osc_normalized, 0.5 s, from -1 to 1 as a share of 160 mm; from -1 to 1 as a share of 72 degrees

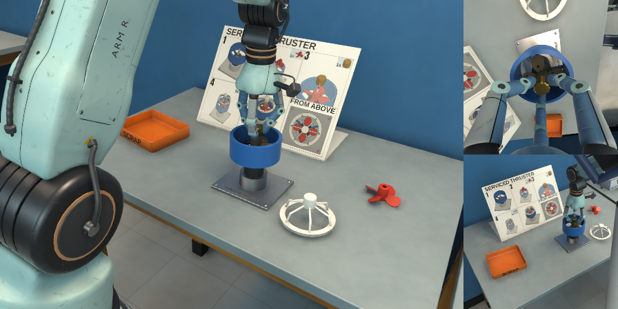R 412 168 150, 1 1 -100, -91 42 -1, 19, tips 0 -17 146, 18 8 146, -14 8 146. Base. Camera -88 -391 521, 53 68 -51, 80 -60 2

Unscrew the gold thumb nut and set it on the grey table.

[-0.001, -0.001, 0.000, -0.008, 0.000, 0.461, 0.95, 0.006, -0.003, 0.002, -0.002, 0.011, 0.001, -0.012, 0.001, 0.003, 0.000, 0.000, 0.000]
